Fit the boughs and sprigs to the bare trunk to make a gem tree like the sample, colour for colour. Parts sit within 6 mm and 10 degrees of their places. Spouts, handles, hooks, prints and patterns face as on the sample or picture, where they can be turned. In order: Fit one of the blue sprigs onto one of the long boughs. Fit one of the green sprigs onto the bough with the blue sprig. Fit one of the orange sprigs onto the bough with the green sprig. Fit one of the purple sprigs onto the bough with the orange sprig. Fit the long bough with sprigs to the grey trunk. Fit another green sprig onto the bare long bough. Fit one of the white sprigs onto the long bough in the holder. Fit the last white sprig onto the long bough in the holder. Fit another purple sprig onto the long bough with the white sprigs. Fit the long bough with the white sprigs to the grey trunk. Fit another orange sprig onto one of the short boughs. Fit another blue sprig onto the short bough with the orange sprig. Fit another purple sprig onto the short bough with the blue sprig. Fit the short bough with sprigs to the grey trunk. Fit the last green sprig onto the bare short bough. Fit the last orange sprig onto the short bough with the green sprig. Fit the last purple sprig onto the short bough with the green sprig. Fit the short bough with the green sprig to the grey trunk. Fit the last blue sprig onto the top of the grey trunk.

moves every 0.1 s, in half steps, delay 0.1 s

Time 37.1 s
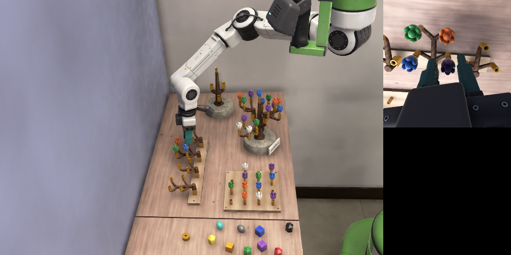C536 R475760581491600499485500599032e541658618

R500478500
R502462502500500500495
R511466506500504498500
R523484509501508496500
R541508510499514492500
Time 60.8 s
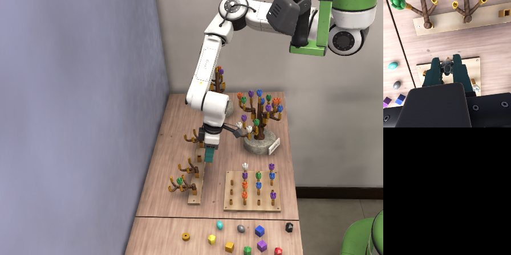C536 R487746536482598500504500600020e527639596

R400504480500482500500
R403508471500484500500
R408512461500484500500
R419518457500484500500
R442524464500488502500
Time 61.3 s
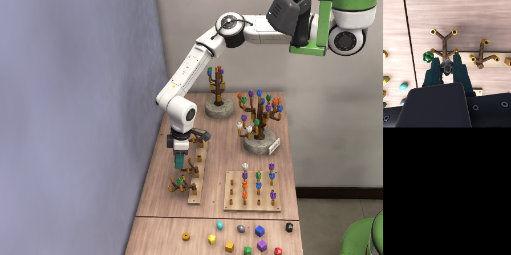C536 R464748529484599498490501600020e522653583

R465526475500492502500
R485516488
hold
R500500498
hold
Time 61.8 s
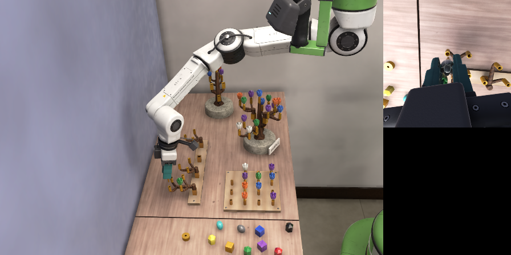C536 R457752525483599497485501599020e521658577

hold
R500516498
R500530498
R500532498
R500522500
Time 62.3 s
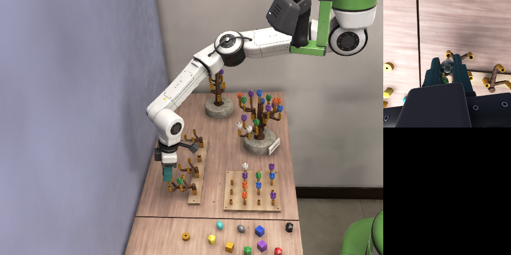C536 R457756524483599497485501599020e521662575

R500522500
R500524500
R502522498
R502518500
R502512500
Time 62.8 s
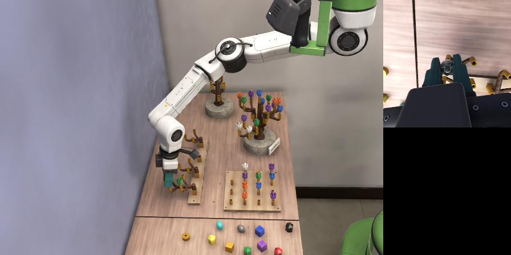C536 R457761524483599497485500599020e522665574

hold
hold
R502504500500500502500
R502498500499500506512
hold
R502496500
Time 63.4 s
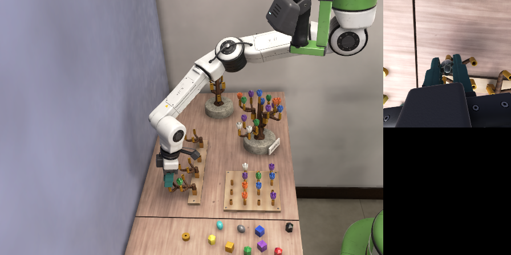C536 R457761524480598497485500599020e522664575

hold
hold
hold
R500496500
R500476502
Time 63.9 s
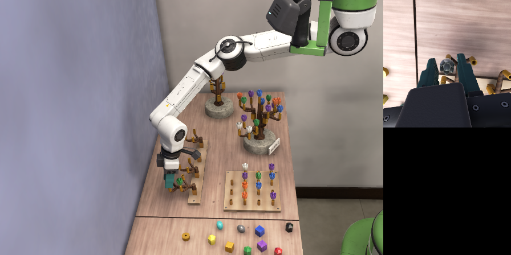C536 R457761524480598497485500599032e522664575

R504452503500502500500
R517438506500510498500
R535442511501518496500
R562460520501524494500
R587480528501528494500
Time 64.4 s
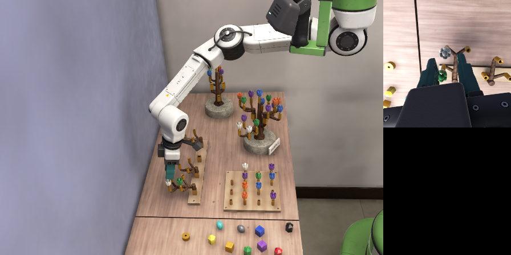C536 R462749526482598499494500600032e522651583

R601496532499530494500
R605508532499530494500
R604518534499532492500e512472532
R603522532499532492500e511478526
R603526532499530494500e512488530
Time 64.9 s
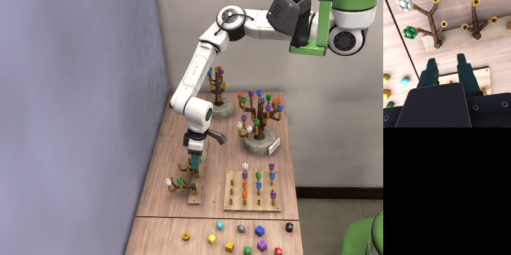C536 R488750535487599503522500598032e525642593

R603528530499526494500e515502536
R601530530499516496500e518522543
R599532530e519528541
R593528529e516520532
R589530528
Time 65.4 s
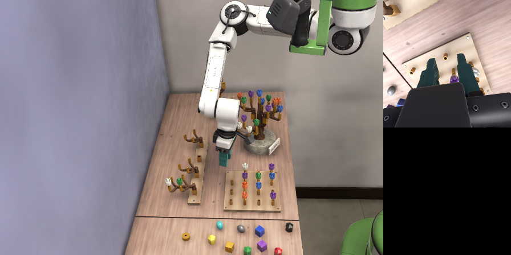C536 R515758543490599503537500593032e530645603

R570522522
R550516515
R525508507
R510502503
hold
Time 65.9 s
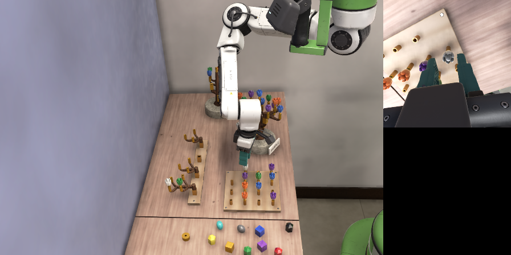C536 R528762547491599503537500593032e532648606

hold
R500526500
R502548498e504552503
R500546498e509558507
R498530500e511544510
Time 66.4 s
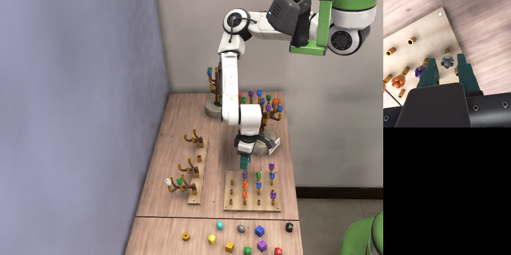C536 R529769547491600503537500593032e532656607

R498514502e507524505
R500506502
hold
R502500500500500500468
hold
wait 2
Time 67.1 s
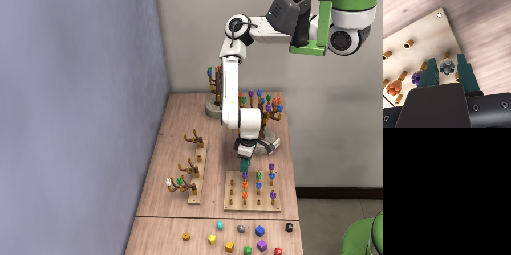C536 R528772547491600504537500593032e533659608

hold
hold
hold
hold
R500494500
R500474500
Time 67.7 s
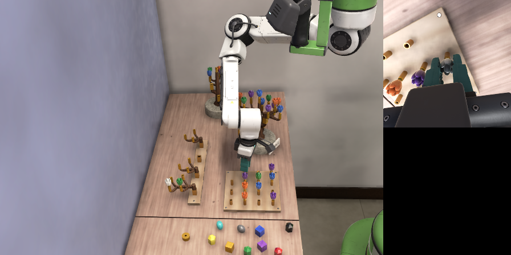C536 R528771547491600504537500593020e533659608

R498452500
R490434499500496500500
R478426495500490498500
R453432492500484498500
R425448488500480498500
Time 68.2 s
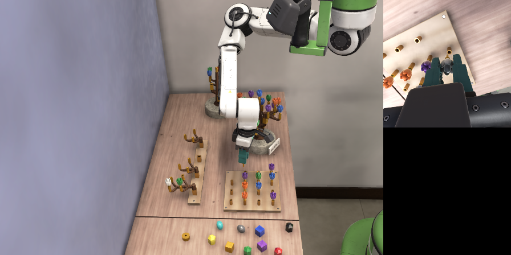C536 R525757547491600503532500595020e533645609

R407466485500480500500
R401478483500480500500
R399488484500480500500
R397494482498478500500
R397498484498478500500
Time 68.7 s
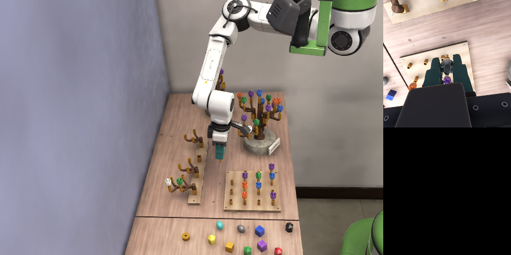C536 R497750542492600501512500599020e530644603

R397502484500478500500
R397504484500480500500
R397506482500480500500
R401506483500480500500
R409506486502480500500
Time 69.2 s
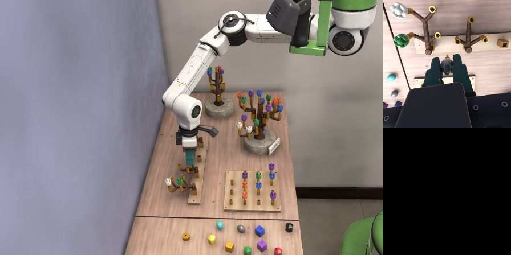C536 R473751538493600499495500600020e525655591

R427506490502484500500
R449504491500490502500
R475502495500494502500
R492500499
hold
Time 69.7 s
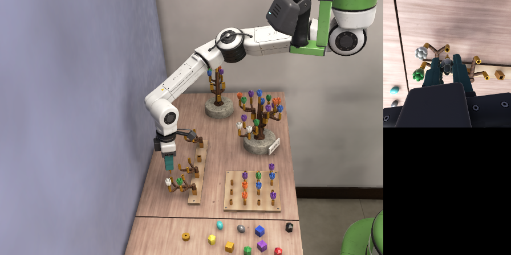C536 R459752535493600499485500599020e523660582

hold
R500516500
R498532498502502498500
R500532498
R500522500502500500500
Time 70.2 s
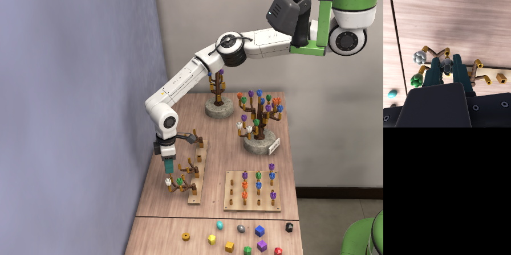C536 R458757535494600500485499599020e523664579

R501522504
R504526503
R502522502
R502518502
R502512502
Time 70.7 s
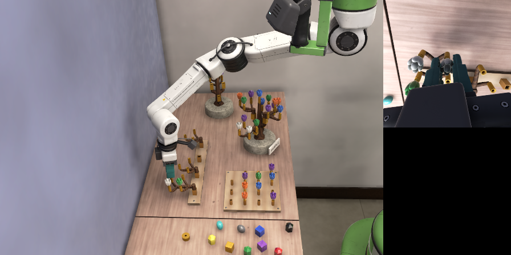C536 R458762536494600500485499599020e523667578

hold
hold
R504500499500500502500
R504494499497500506512
R502494498
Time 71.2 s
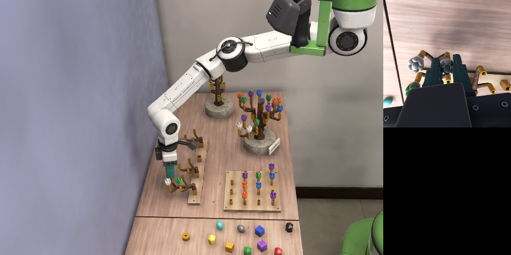C536 R459762536491600499485499599020e523666580

hold
hold
hold
hold
R500494500
R502472500
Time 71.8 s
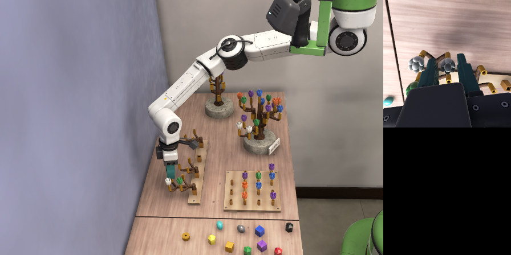C536 R459761536491600499485500599032e523666581

R504450499500502500500
R521438495500506500500
R546442486500510498500
R576460478501514496500
R597480471501516496500
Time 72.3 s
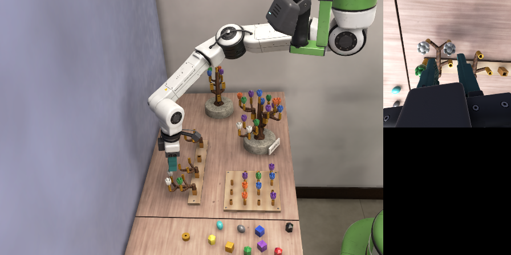C536 R465749534491600499491500600032e524654588

R608496466501518496500
R610506464499518496500
R610514464499518496500
R610516464501518496500
R608518464501518496500
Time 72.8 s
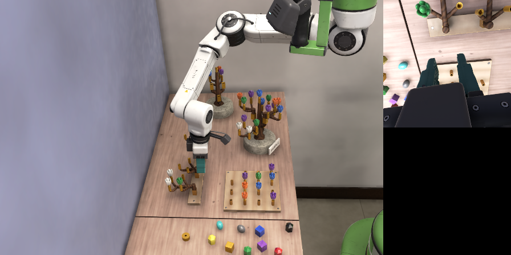C536 R494749525494600500507500600032e524647589

R608520464499518496500
R608524466499518496500
R608524466499516496500
R608526466499516496500
R606526466501518496500
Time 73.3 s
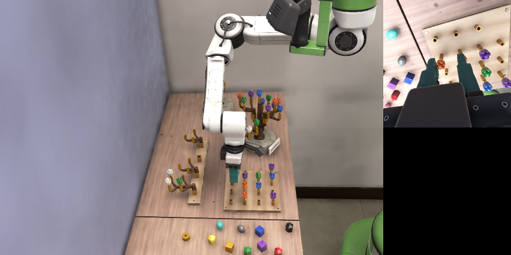C536 R525756515497600500523500597032e522650583

R604526466501518496500
R597524469499516496500
R580520476498514498500
R557514481500510498500
R530506490
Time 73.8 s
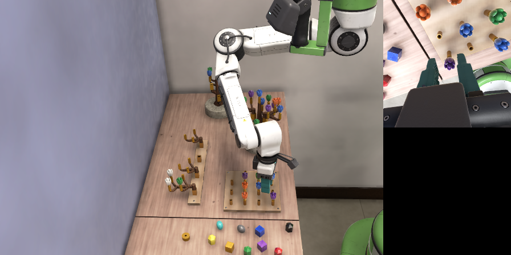C536 R548762508500600500536500593032e521659572

hold
hold
R500524500
R500548500
R500548500
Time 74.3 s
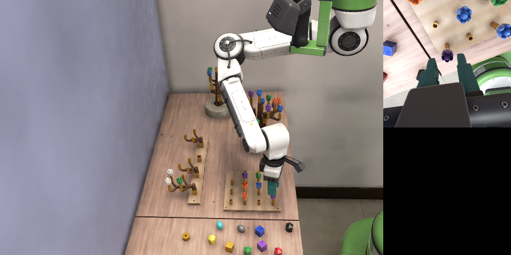C536 R549766508500600500537499593032e521663571

R500530500
R500514500
hold
hold
R500498500498500500468
